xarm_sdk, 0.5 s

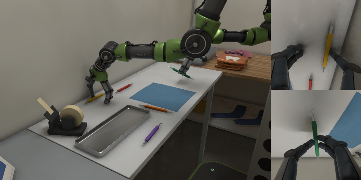R 382 -62 71, 35 21 -91, -40 91 5, 7, tips 0 -12 145, 12 12 146, -12 13 146. L 574 375 17, 0 0 -100, 100 6 0, 71, tips 0 46 145, 12 -43 146, -12 -42 146. Base. Camera -139 1041 470, 56 -73 -39, -79 -61 1
right.set_servo_cartesian([382.4, -62.4, 71.1, 176.6, 24.0, -157.5])
right.set_gripper_position(47)
right.move_thumb(0.0, -11.7, 144.8)
right.move_index(11.5, 12.3, 146.4)
right.move_middle(-11.5, 12.5, 146.4)
left.set_servo_cartesian([574.3, 375.2, 17.4, 179.9, -0.1, 93.6])
left.set_gripper_position(480)
left.move_thumb(0.0, 46.0, 145.3)
left.move_index(11.5, -42.7, 146.3)
left.move_middle(-11.5, -41.8, 146.2)
base.move(0.0, 0.0, 0.0)

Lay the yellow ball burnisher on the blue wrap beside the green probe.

right.set_servo_cartesian([383.7, -50.7, 77.4, 158.0, 16.2, -207.2])
right.set_gripper_position(0)
right.move_thumb(0.0, -3.6, 141.3)
right.move_index(11.5, 6.4, 144.3)
right.move_middle(-11.5, 6.3, 144.1)
left.set_servo_cartesian([575.4, 374.8, 17.7, 179.9, -0.1, 93.7])
left.set_gripper_position(365)
left.move_thumb(0.0, 36.9, 145.3)
left.move_index(11.5, -33.6, 146.3)
left.move_middle(-11.5, -32.6, 146.3)
base.move(0.1, 0.1, 0.0)
